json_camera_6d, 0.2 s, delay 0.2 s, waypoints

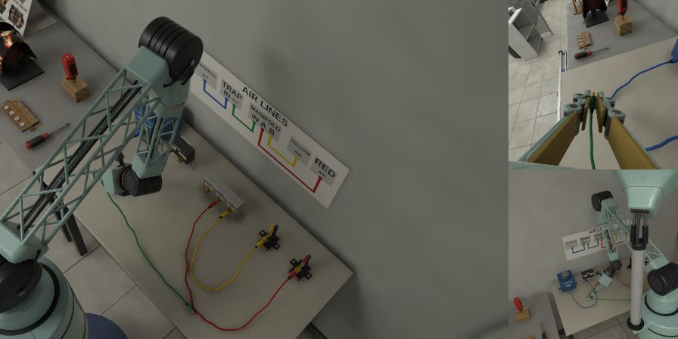R -558 14 1712, -65 -7 76, 76 -16 63, 13. Base. Camera 2455, 14 -54 -83
{"arm": {"position": [-0.558, 0.014, 1.712], "rotation": [-0.080, -0.985, -0.155, 0.758, -0.161, 0.632], "gripper": 0.013}, "base": [0.000, 0.000, 0.000]}

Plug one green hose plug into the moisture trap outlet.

{"arm": {"position": [-0.573, -0.024, 1.723], "rotation": [-0.021, -1.000, -0.018, 0.902, -0.027, 0.432], "gripper": 0.000}, "base": [0.000, 0.000, 0.000]}
